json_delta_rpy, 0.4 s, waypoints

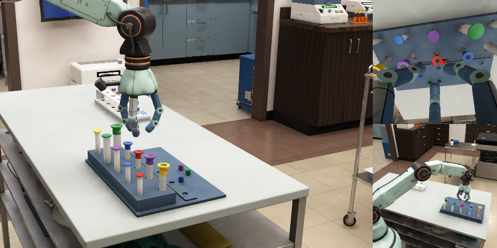R 483 -453 143, 1 0 -100, 61 79 0, 34, tips 0 -25 146, 21 12 146, -22 13 147. Base. Camera 6 -1550 540, 46 83 -31, 88 -48 2

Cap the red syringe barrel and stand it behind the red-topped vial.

{"arm": {"position": {"x": 1.0, "y": 4.7, "z": -63.0}, "rotation": {"roll": -0.2, "pitch": 1.4, "yaw": 0.0}, "thumb": {"thumb_x": 0.0, "thumb_y": 0.6, "thumb_z": 0.0}, "index": {"index_x": 0.2, "index_y": -0.3, "index_z": 0.0}, "middle": {"middle_x": -0.5, "middle_y": -0.2, "middle_z": 0.0}}, "base": {"forward": 0.1, "left": 0.6, "turn_left": 0.0}}
